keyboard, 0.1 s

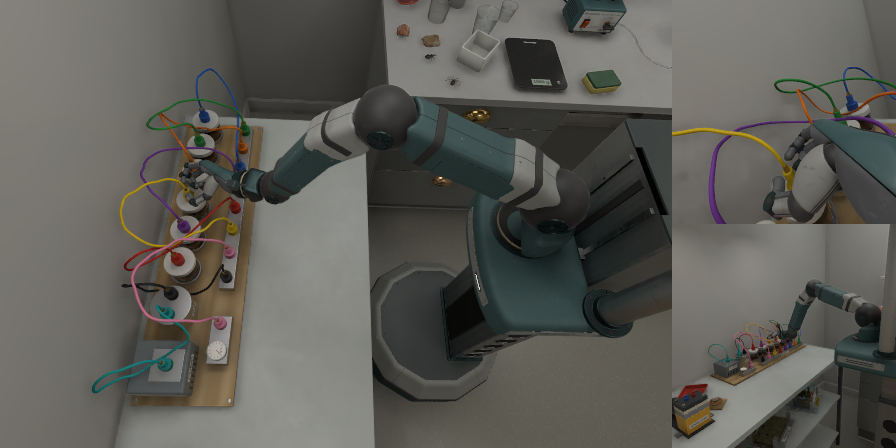R -314 860 492, -84 37 -40, -43 0 90, 16, tips 17 25 106, 17 69 108, 6 44 74. Base. Camera 994, 5 90 44, 100 -6 0

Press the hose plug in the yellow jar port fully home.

> f5 x1
